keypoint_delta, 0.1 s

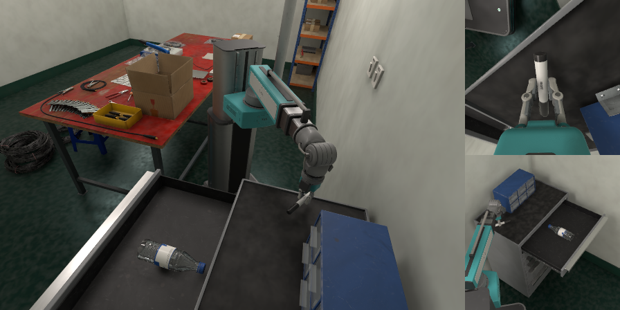R 284 618 547, 0 100 1, 67 0 -74, 16. Camera 774, 4 63 78, 100 -6 0

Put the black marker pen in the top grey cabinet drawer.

R489499496504500497496500503
